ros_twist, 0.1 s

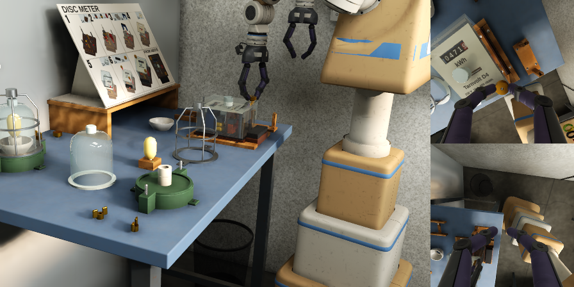R 302 -178 230, 0 0 -100, -96 -27 0, 15, tips 0 -16 146, 0 15 147. L 339 53 124, 0 0 -100, -32 -95 0, 18, tips 0 17 145, 0 -18 146. Base. Camera -299 1265 413, 50 -81 -31, -84 -54 5

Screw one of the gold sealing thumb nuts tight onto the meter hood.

right_twist: {linear: {x: 0.000, y: 0.000, z: 0.000}, angular: {x: 0.00, y: 0.00, z: 0.00}}
right_gripper: {position: 0.015}
right_thumb: {thumb_x: 0.000, thumb_y: 0.000, thumb_z: 0.000}
right_index: {index_x: 0.000, index_y: 0.000, index_z: 0.000}
left_twist: {linear: {x: 0.000, y: 0.000, z: 0.000}, angular: {x: 0.00, y: 0.00, z: -1.04}}
left_gripper: {position: 0.003}
left_thumb: {thumb_x: 0.000, thumb_y: 0.000, thumb_z: 0.000}
left_index: {index_x: 0.000, index_y: 0.000, index_z: 0.000}
cmd_vel: {linear: {x: 0.000, y: 0.000}, angular: {z: 0.00}}
